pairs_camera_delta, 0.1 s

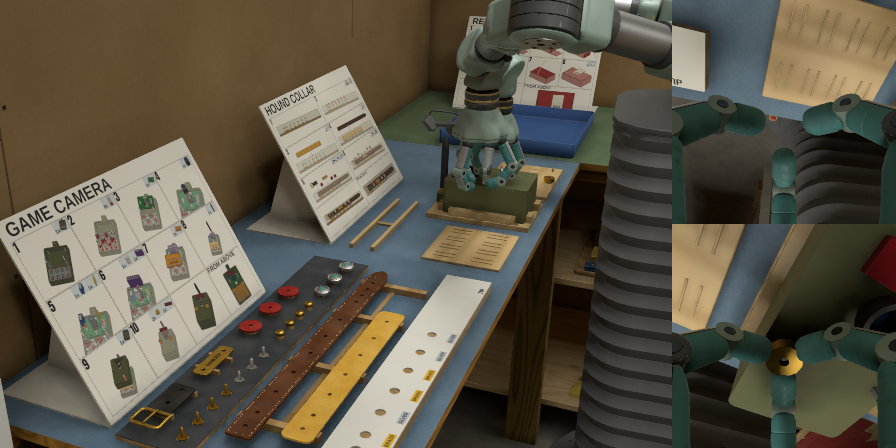R 322 -87 1708, 0 92 39, 41 -35 84, 19, tips 0 -18 132, 15 9 132, -15 8 132. L 254 -67 1494, 1 92 39, -33 -36 87, 29, tips 0 23 133, 20 -11 133, -19 -11 133. Base. Camera 663, 0 -92 -38

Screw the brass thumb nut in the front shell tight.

R: position x=+0 y=+1 z=+1 rotation rx=+0.1 ry=+25.0 rz=+10.3 grip=-15 thumb thumb_x=+0 thumb_y=+6 thumb_z=-3 index index_x=-11 index_y=-6 index_z=-7 middle middle_x=+10 middle_y=-5 middle_z=-6 | L: position x=+0 y=+0 z=+0 rotation rx=-0.1 ry=+0.0 rz=+0.0 grip=+1 thumb thumb_x=+0 thumb_y=+1 thumb_z=+0 index index_x=-1 index_y=-1 index_z=+0 middle middle_x=+0 middle_y=+0 middle_z=+0 | base forward=+0 left=+0 turn_left=+0.0
